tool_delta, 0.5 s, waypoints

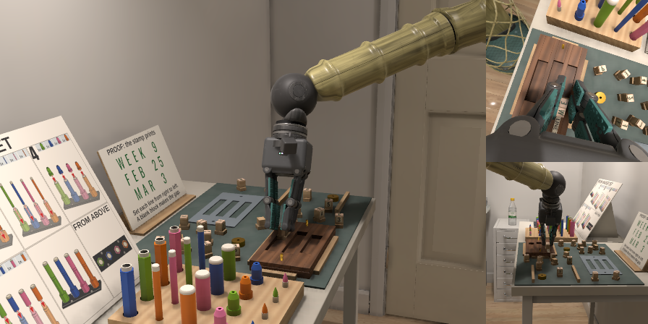R 57 399 1014, -14 90 -40, -94 1 35, 17. Camera 1236, -1 27 96, 100 3 0

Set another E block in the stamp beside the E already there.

R508500485500500500499
